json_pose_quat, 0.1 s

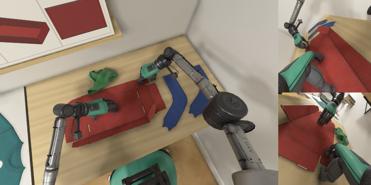R 605 -226 -2, 0 8 -100, 10 99 8, 22, tips 17 21 106, 17 72 108, 6 44 75, -10 40 66, -21 39 60. L 505 48 15, 2 -3 -100, 1 100 -3, 96, tips 16 11 122, 21 -106 124, 4 -106 125, -13 -107 122, -28 -104 102. Base. Camera 300 -54 676, 35 -14 -93, -38 -93 0
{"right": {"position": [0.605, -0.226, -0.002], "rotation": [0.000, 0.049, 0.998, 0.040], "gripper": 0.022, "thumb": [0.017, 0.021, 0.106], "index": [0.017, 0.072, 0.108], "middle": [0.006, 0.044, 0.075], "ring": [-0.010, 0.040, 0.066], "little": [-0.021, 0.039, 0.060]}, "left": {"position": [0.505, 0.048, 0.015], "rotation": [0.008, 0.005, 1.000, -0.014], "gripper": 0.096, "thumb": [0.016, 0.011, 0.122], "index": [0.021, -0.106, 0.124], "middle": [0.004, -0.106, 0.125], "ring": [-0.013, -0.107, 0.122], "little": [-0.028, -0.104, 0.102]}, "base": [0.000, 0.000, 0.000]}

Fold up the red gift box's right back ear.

{"right": {"position": [0.608, -0.225, -0.005], "rotation": [-0.001, 0.049, 0.998, 0.040], "index": [0.016, 0.072, 0.108], "ring": [-0.010, 0.041, 0.066], "little": [-0.022, 0.039, 0.060]}, "left": {"position": [0.503, 0.050, -0.002], "rotation": [-0.002, 0.004, 1.000, 0.002], "gripper": 0.087, "thumb": [0.017, 0.008, 0.123], "middle": [0.004, -0.101, 0.127]}}
